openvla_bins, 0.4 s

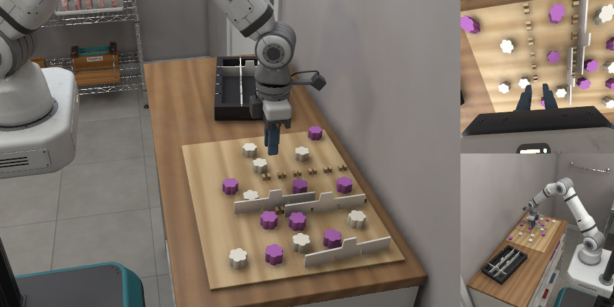R 85 -18 1105, 1 81 58, 16 57 -80, 22. Base. Camera 723, -1 -82 -57

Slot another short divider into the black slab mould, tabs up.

131 172 85 127 125 125 52 128 128 128
